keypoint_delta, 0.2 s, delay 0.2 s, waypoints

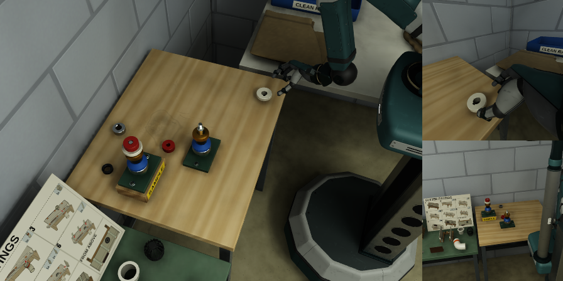R 211 972 910, -70 71 -11, -15 0 99, 44, tips 15 6 124, 15 87 125, 6 43 74. Camera 1031, -1 82 57, 100 2 0

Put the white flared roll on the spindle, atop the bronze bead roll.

R480525495501500496499500504t500500500i500500500m500500498
